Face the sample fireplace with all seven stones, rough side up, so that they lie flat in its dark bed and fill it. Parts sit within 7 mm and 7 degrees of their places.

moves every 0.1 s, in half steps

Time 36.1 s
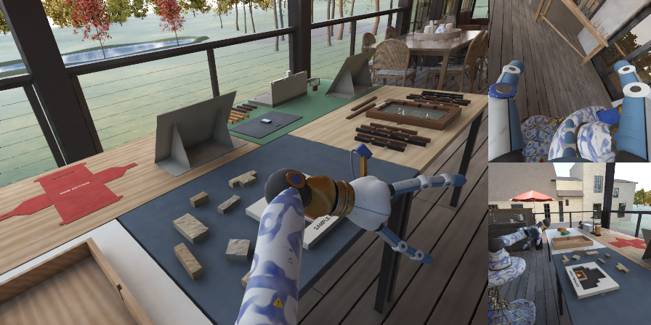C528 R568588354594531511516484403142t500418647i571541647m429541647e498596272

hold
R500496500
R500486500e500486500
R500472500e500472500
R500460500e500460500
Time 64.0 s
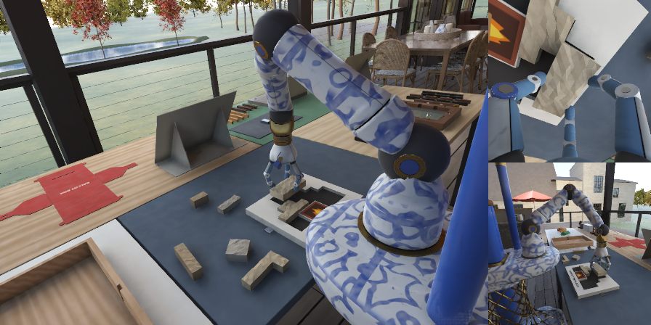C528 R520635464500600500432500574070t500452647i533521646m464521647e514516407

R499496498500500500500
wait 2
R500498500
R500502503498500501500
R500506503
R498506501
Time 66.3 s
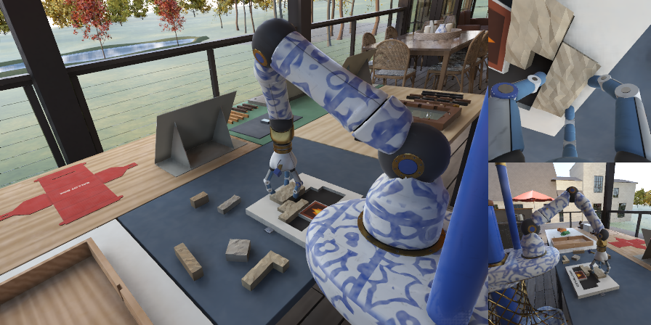C528 R520642464500600499432500574070t500452647i533521646m464521647e513520410

Rt500499500i499500500m501500500
R500500500i501500500m499500500
Rt500499500i502500500m498501500
Rt500499500i503501500m497501500
Rt500498500i503501500m496501500
Rt500494500i511505500m492504500
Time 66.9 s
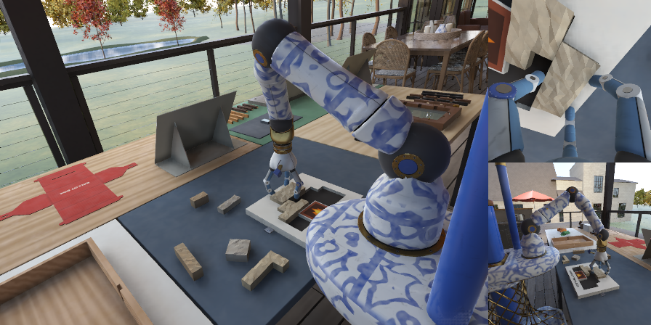C528 R520643464500600499432500574076t500448647i535522646m462522647e513520411

Rt500495500
Rt500498500i508503500
R500494500t500504499i496497500m504498500
R499476498t500510499i495496500m508495500
R493458497501500502500t500512500i496497500m509495500
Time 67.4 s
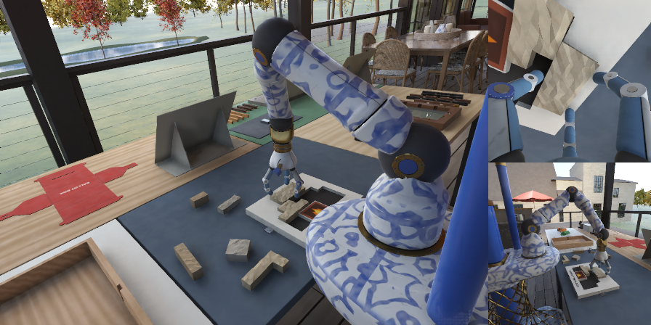C528 R520641464500600499432500574081t500448646i540524646m459524647e513519410

R472452495512500506500t500511500i496497500m504497500e504464460
R455460493521498512500t500505500i496498500m503498500
R451474493526496516500t500501500i499500500m501499500
R455486493527496517500t500504500i495497500m507496499
R451492493528496519500t500502500i498499500m501500500
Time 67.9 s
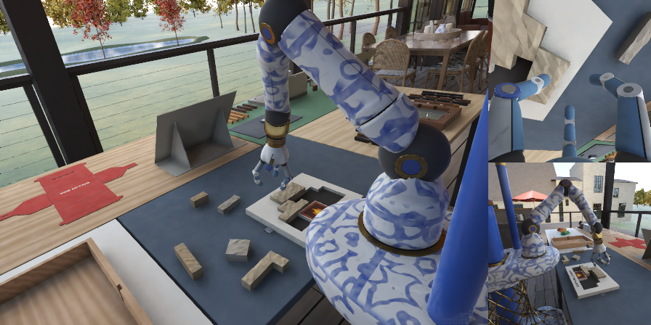C528 R509632463489598517432480570067t500458646i537521646m465520647e518508401

R441492490526496519500t500504499i495497499m505497499
R427494491515494514500t500499500i500500501m498501500
R413498491503494508500i501500500m498501500
R407504493493494500500
R417508493485494493500
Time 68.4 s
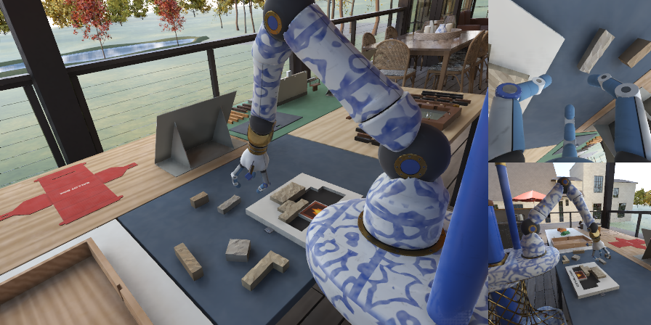C528 R489631461479594526431467565064t500460646i535520646m466520646e517507399

R435510495480494485500
R450510499475496479500
R456514500474496477500
R457520499477498477500e451578508
R463530497484498484500
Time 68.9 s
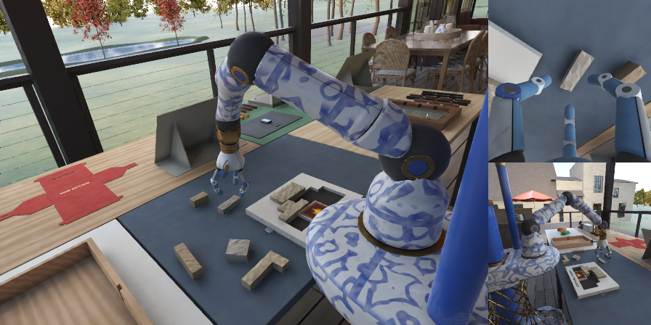C528 R475635460496600504425494566065t500459646i535520646m466520646e499526395

R470534497491498491500
R484522499
hold
R500500500
hold
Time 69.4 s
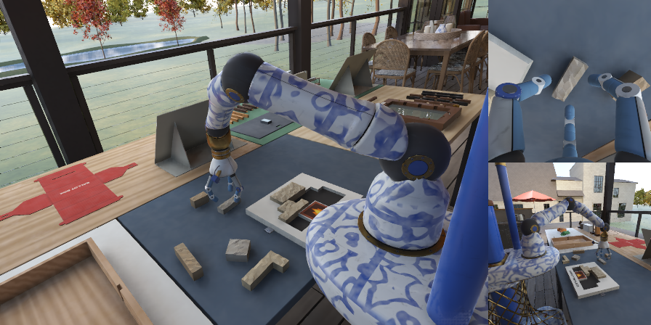C528 R471640459500600500424500566065t500459646i535520646m466520646e496533396

R500502500
R499508498502498499500
R499516498t500503500i497499500m502499500
R499526498t500505500i496498500m504498500
R500530500
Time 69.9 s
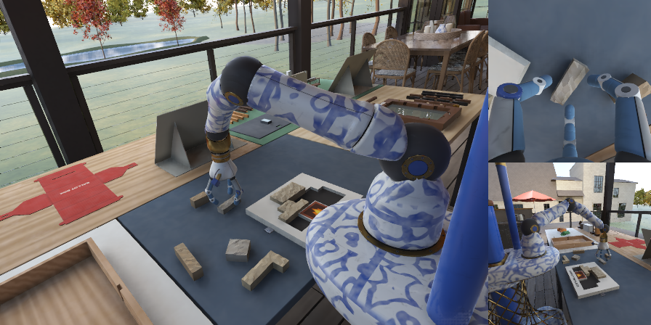C528 R470643459500600501424500565061t500462646i533519646m467519646e496535397

R501522502t500505500i496498500m504498500
R500510500t500505500i496498500m504498500
Rt500505500i496498500m504498500
Rt500505500i496498500m504498500
Rt500505500i496498500m504498500
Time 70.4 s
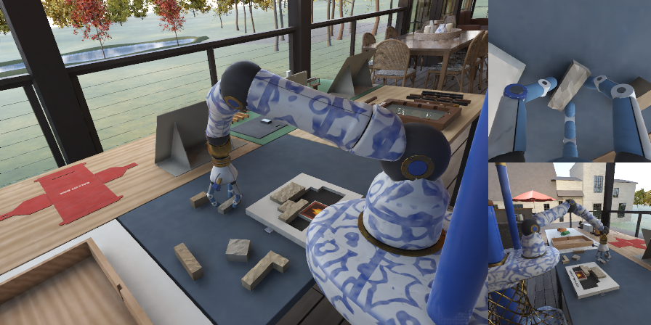C528 R470646459500600501424500565048t500469646i528517646m472516646e495536398

Rt500505500i496498500m503498500
Rt500505500i496497500m503497500
Rt500500501i496497500m504497500
Rt500499500i496497500m499500500
Ri496497500
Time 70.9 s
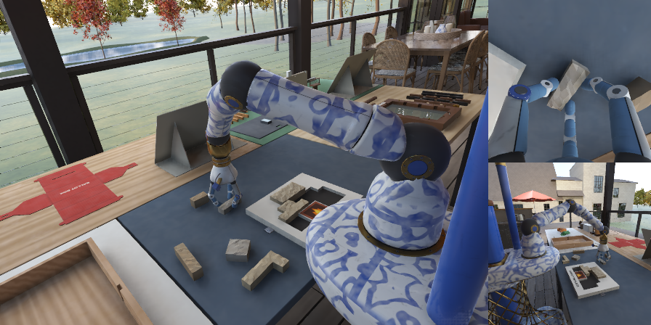C528 R470646459500600501424500565040t500472647i523514647m475515647e495536398

Rt500503499i499499500m501499500
Rt500508498i496497498m507496498
Rt500511496i492495496m511493496
Rt500511496i490493495m511493495
Ri492492496m507493497
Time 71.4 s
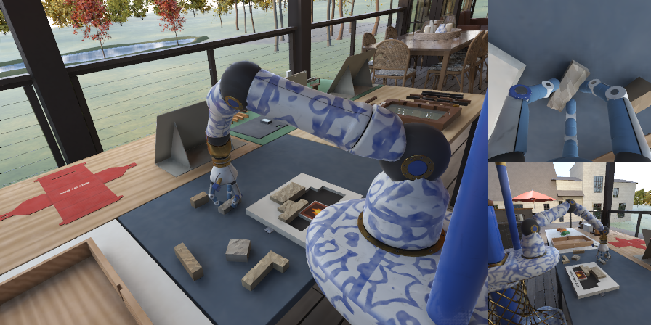C528 R470647459500600501424500565032t500474647i518514645m482514645e495536398

Ri495492497m504493498
R500496500m502493499
R503486500
R509474499i497491498m502492498
R529462496505500504500i494494497m506494497
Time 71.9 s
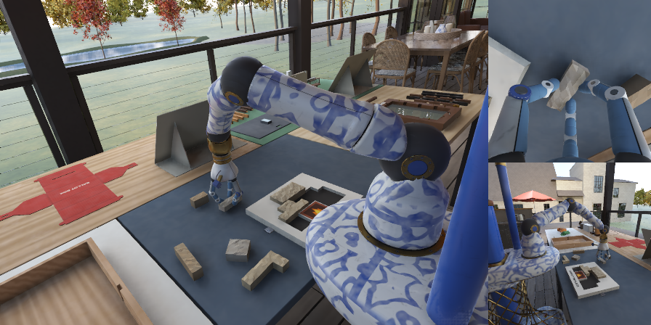C528 R472643459500600501424499565032t500473647i518513645m481513645e496534397

R553456494509502509500
R570458492516502516500e542416480
R576468490522502521500
R581476489525504521500
R583480490524504517500
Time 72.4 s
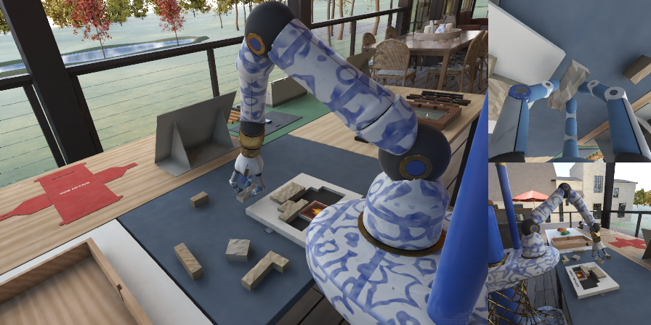C528 R490634457483597520428474564030t500474647i516513645m483513645e510512395

R583484490519504509500i497493498
R577486491511504505500e604450549
R580488492506502501500e592464540
R595490491502502496500i495494497e556474509
R604494487500504493500e521484488
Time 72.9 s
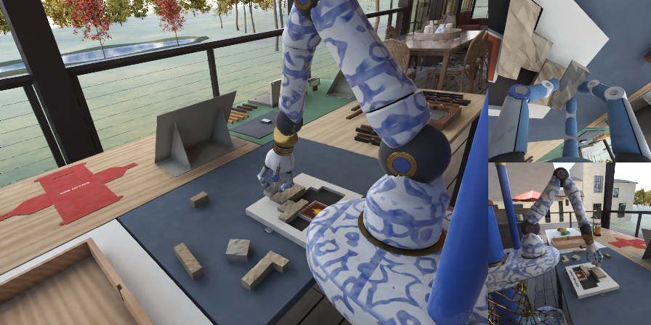C528 R514631455483594528431468565030t500473647i517513645m483513645e534499404

R601498487501506492500e508490487
R596502490499506491500e521492502
R581502493490504490500e533494516
R568502496485502489500e515500511
R566506497481502487500e479514508
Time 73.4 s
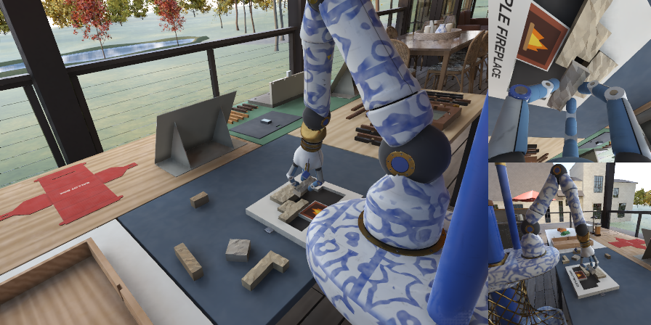C528 R537631453491597522431478569030t500474647i516513644m483513645e539496404

R573510495473504487500e454528511
R580516495471504487500
R585524496473504490500
R571530496481504494500
R546532496490502497500
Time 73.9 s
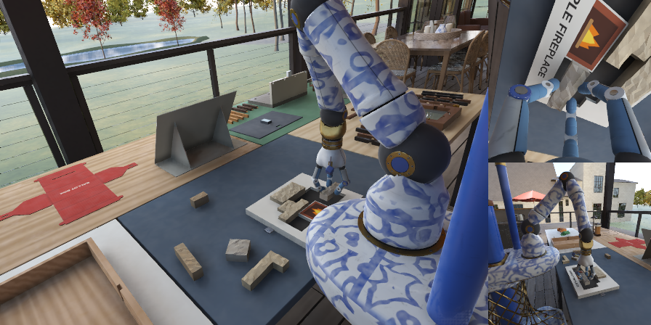C528 R556637451499600500432499574030t500474647i516513644m483513645e533505413

R522526497
R507512500
hold
hold
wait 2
R500500500
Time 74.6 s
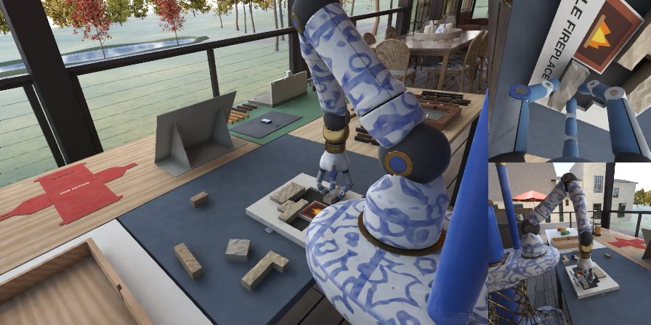C528 R558640451500600500432500574030t500474647i516513644m483513645e535507417

R498502501499500496500
R498504501
R498504501500500493500
R500506503
R498508501
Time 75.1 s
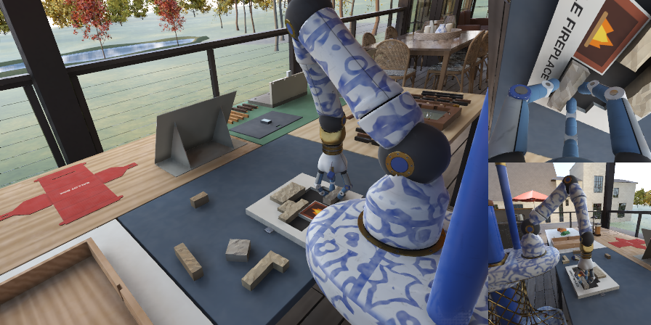C528 R558641451504600500432503574030t500474647i516513644m483513645e531509416

R502508499
R503508498
R502506496
hold
hold
hold
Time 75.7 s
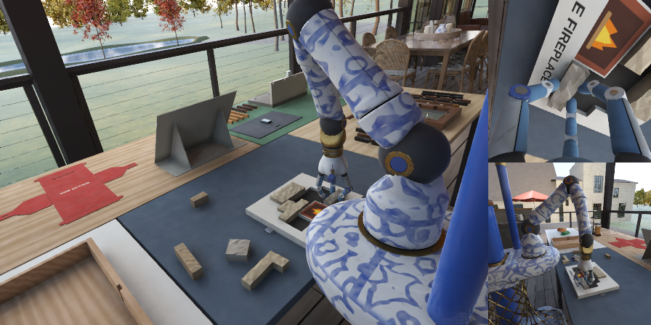C528 R558643451504600500432503574030t500474647i516513644m483513645e532510418

R500500500t500505499i498497499m502497499
R500502500t500501500i499500500m501500500
Rt500499500i501500500m499500500
Rt500499499i502501500m498501500
Rt500498499i503501500m497501500
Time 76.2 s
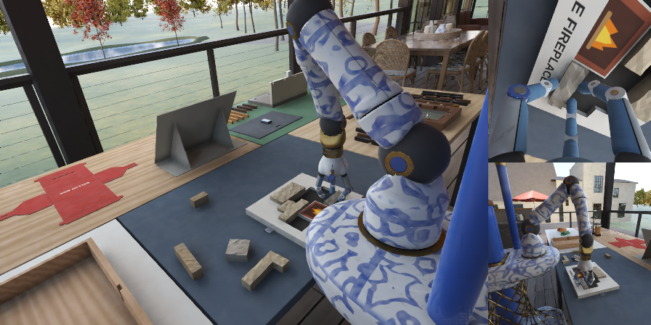C528 R558643451504600500432503574033t500471647i517514645m482514645e532510418

Rt500498500i503501500m497501500
Rt500497500i503501500m497501500
Rt500498500i505501501m495501501
Rt500499500i506501501m495501501
Ri506500501m495500501
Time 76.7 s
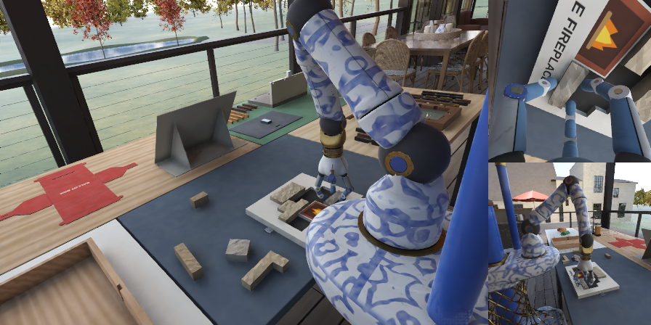C528 R558643451504600500432503574043t500468647i523516645m476516646e532510418

Ri504500501
hold
Rm498500501
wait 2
R494480499t500495500i506503501m495503500
R485462493t500491500i509505501m492505500
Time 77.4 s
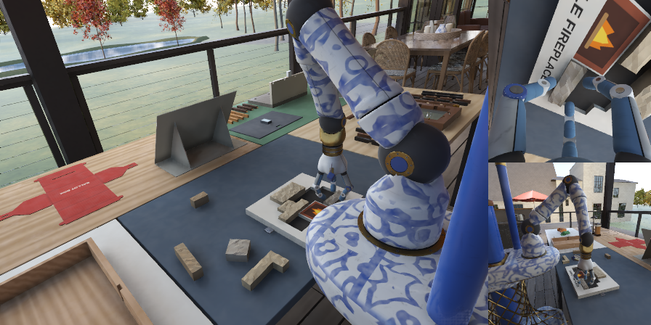C528 R557640451504600500432503574051t500466647i529517647m471517647e532509417

R457460477506498501500i508504500
R430470464511496505500e486462432
R417480453515496507500e494462433
R417486449513498508500
R419488445507498507500
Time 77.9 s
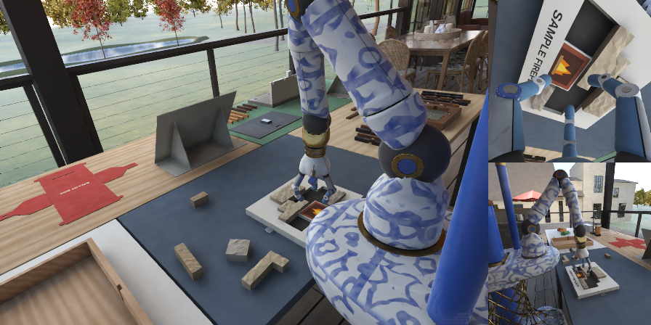C528 R538634440499599510431492572065t500460647i535520646m465520647e530499400

R421492441502496506500
R421494438498496504500
R426496435495496503500
R430498430492496503500
R432500426491496501500
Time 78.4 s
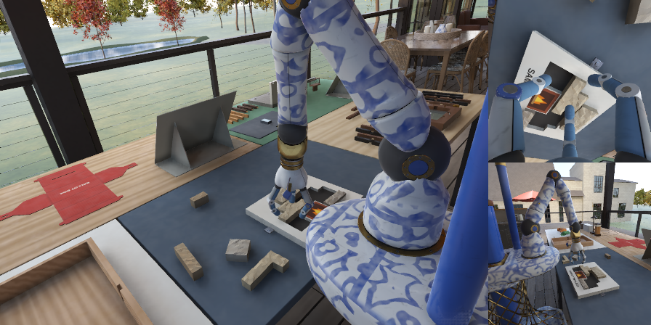C528 R518633422496600507429492570065t500460647i535520646m465520647e525497386

R435500423493498500500e471504435
R439502421494498499500e475506434
R445504419493496497500e479508436
R450508416493496497500e480512434
R453512413495498496500e481514435
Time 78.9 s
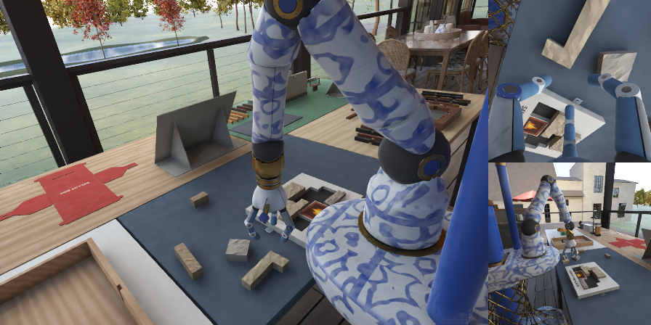C528 R502635400498600502427497568065t500460647i535520646m465520647e518499367

R458514417497498495500
R470520433
R481524452
R490516475498498501500
hold
